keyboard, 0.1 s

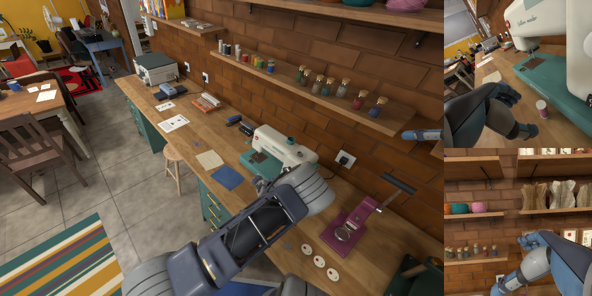R 351 191 254, -4 51 86, 94 -27 20, 81, tips 13 -10 103, 18 89 104, 3 90 105, -11 90 102. L 202 803 573, 37 90 22, 52 0 -85, 54, tips 13 -6 104, 18 -72 105, 3 -73 105, -10 -74 102. Camera 907, 0 69 73, 100 0 0

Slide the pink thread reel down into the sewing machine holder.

L> d2 w5 e1
